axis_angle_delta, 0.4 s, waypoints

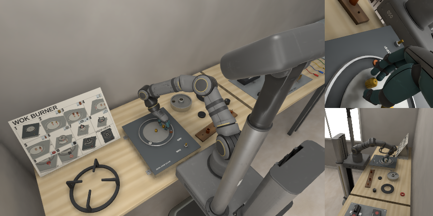R 421 88 66, 0 1 -100, -96 -28 0, 25, tips 13 20 104, 20 58 106, 6 58 105. Base. Camera -193 494 938, 59 -39 -71, -55 -83 -1

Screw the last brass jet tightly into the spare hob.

position: 0.0 -0.1 -0.1; rotation: 0.27 -0.06 -0.96 0.5; gripper: 1.0; thumb: 0.0 0.6 0.1; index: 0.0 -1.0 0.0; middle: 0.0 -0.8 0.0
base: 0.1 0.0 0.0
